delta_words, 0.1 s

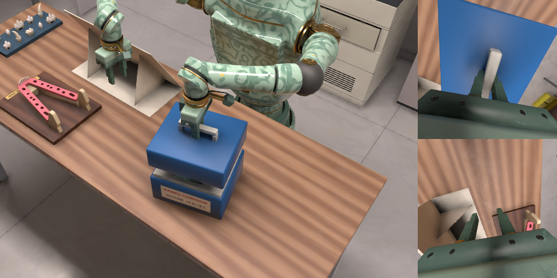R -295 998 1141, -3 100 -4, -64 -4 -77, 42. L -29 961 868, 1 100 0, -36 0 -93, 18. Base. Camera 1215, 0 75 66, 100 0 0

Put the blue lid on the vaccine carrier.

R right 0 L left 2 down 24 away 1 tipaway 0 close 7 B500500500
